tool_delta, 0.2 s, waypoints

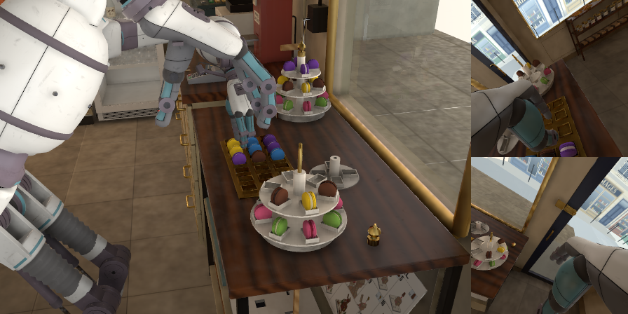R -42 260 618, 0 100 0, 100 0 3, 119, tips 21 -14 152, 30 130 154, 6 130 155. L -6 590 1208, 1 100 0, -32 0 95, 15, tips 21 -33 153, 23 -83 155, 9 -54 93. Base. Camera 1563, -2 47 88, 100 4 0

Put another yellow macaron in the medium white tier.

R500500501500500500500t500500500i500500500m500500500 L493555522499501510501t500500500i500500500m500500500 B500500500
